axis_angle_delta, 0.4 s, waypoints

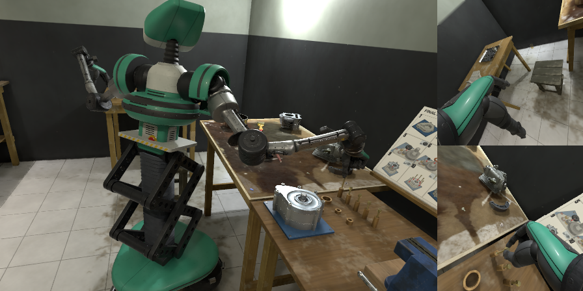R 209 -732 105, 0 0 -100, 97 -23 0, 0, tips 15 36 124, 16 57 125, 6 44 65, -10 41 57, -22 41 52. L 241 677 226, 0 0 -100, -100 0 0, 96, tips 15 12 123, 21 -106 124, 4 -106 125, -13 -107 122, -28 -104 102. Base. Camera -838 -746 581, 81 44 -39, 50 -86 6

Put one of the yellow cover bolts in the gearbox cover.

right position: -3.7 2.7 7.3; rotation: 0.75 0.64 0.18 0.1; gripper: 0.0; thumb: 0.1 1.0 -0.3; index: 0.2 -0.9 -0.3; middle: 0.0 0.1 -0.2; ring: -0.1 0.1 -0.1; little: 0.0 0.1 -0.2
left position: 0.0 0.0 0.0
base: 0.0 0.0 0.0
